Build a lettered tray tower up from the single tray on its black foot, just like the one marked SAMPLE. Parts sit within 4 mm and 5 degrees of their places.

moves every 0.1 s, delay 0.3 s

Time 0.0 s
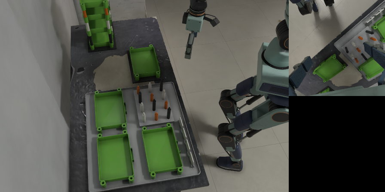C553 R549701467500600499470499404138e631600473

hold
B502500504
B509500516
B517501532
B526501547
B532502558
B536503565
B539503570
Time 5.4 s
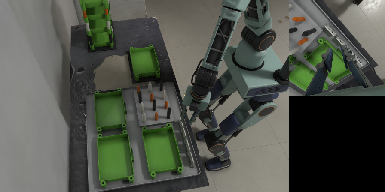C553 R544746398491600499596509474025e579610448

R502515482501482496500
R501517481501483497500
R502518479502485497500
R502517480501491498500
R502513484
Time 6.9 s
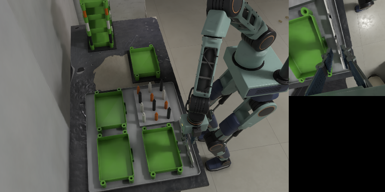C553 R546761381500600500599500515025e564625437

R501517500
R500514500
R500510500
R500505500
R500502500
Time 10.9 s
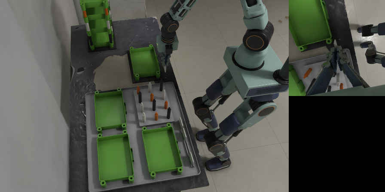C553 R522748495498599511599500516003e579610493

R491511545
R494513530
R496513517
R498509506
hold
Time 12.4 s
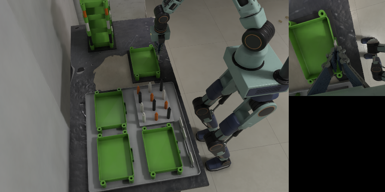C553 R515757521497599516599500516003e572619504

R499505500
R499505500
R499505500
R499504499
R499504499
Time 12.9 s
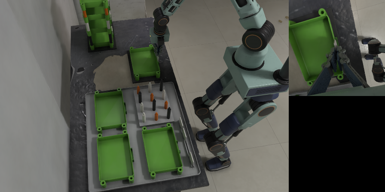C553 R515760521497599517599500516003e570621504

R500505499
R500505500497500500500
R500505501495500499500
R500505502493500499500
R500505502494500499500
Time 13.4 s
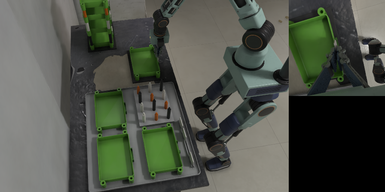C553 R515762521497599516599500516003e569622505

R500505501495500500500
R500506501495500500500
R500506501
R500506500498500499500
R500504499
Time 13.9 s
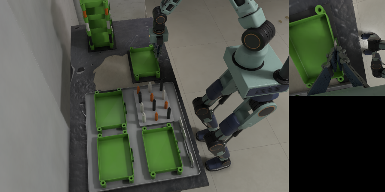C553 R514765522499600505599501516003e571626514

R501504499
hold
hold
R500500500
hold
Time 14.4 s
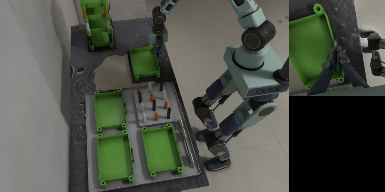C553 R514766523499600504599500516003e570628516

hold
hold
R500500500500500500532
hold
hold
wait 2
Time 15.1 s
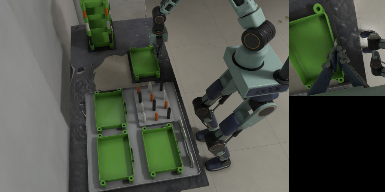C553 R514766523500600503599500516008e570628516

hold
R500499500
R501492497
R502484493
R502479484
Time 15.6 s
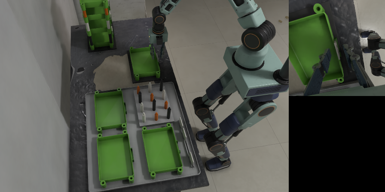C553 R514766523500600503599500516038e570628516

R502479473499500500500
R503479461
R504481453
R504483448499500500500
R504486447
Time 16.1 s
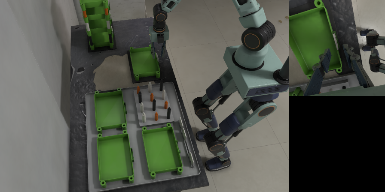C553 R515757514499600503599500516038e574620509

R504488446498500499500
R504489447
R504491449
R504494452499500500500
R503500465
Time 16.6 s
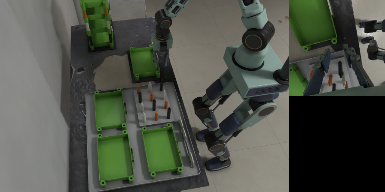C553 R518749485500600502599500516038e576613495

R502505478
R500505491
R499502498
R500500500499500500500
R500500500
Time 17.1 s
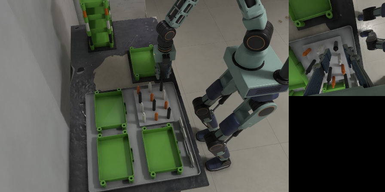C553 R520748466500600501599500516038e574612487

hold
R498505500
R497513501
R497520501
R498524500
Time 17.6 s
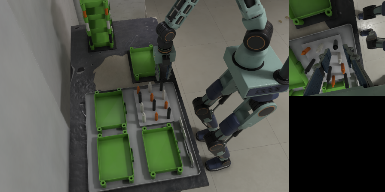C553 R519748466500600500599500516038e573612488

R499522499
R500516500
R501509501
R501504500
hold
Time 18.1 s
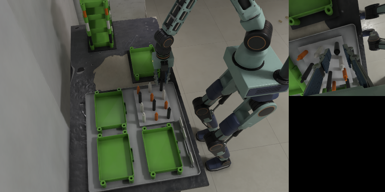C553 R518759466500600500599500516038e565618488

R500500500500500500462
hold
hold
hold
hold
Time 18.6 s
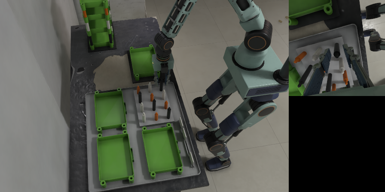C553 R518761466500600500599500516033e564619488

hold
hold
R500493500
R500483500
R499475502
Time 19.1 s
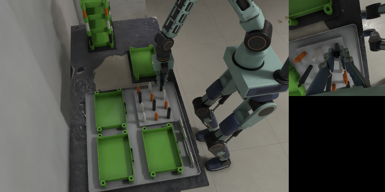C553 R518761466500600500599500516015e564619488

R497474506
R493476513
R487480523
R482485533
R478490541
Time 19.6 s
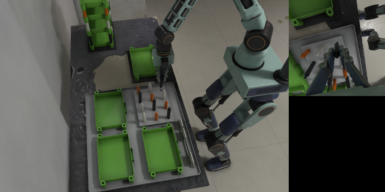C553 R517750468500600500599500516015e572613489

R476494545
R475497546
R475499546e493516524
R476501546
R476502546
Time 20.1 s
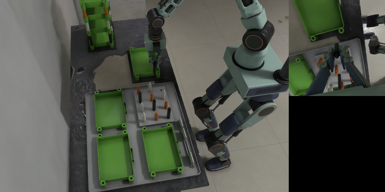C553 R506744488500600499599500516015e572617500

R476502545
R476502545
R476502545
R475502546
R475503545
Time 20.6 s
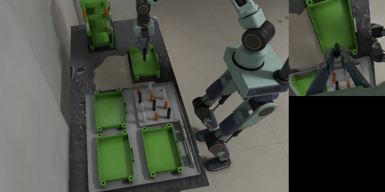C553 R493744513500600499599500516015e567628512

R476504544
R478506542
R483508532
R489510520
R494508509
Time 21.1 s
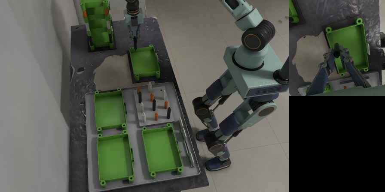C553 R480746538500600499599500516015e559645520

hold
R499500500
hold
hold
R500501500
